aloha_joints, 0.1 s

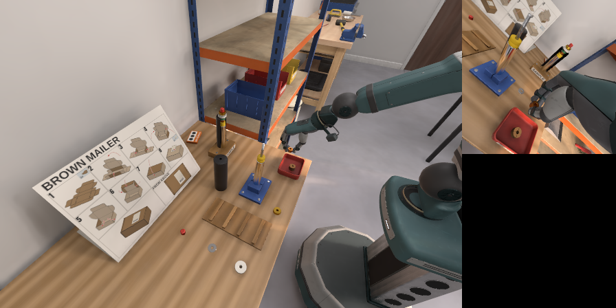R joints 5 -1 127 16 0, 513 -22 921, 0 0 -100, 100 -8 0, 10, tips 16 33 124, 24 58 125, 7 57 125. Torso joints 486. Base. Camera 526 598 1440, 24 -68 -70, -93 -36 3
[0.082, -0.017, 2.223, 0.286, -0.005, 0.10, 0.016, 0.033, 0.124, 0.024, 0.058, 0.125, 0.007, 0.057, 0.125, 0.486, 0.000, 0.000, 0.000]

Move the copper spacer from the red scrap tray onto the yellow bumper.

[0.021, -0.031, 2.098, 0.426, 0.002, 0.00, 0.016, 0.042, 0.122, 0.023, 0.054, 0.124, 0.006, 0.053, 0.124, 0.486, 0.000, 0.000, 0.000]
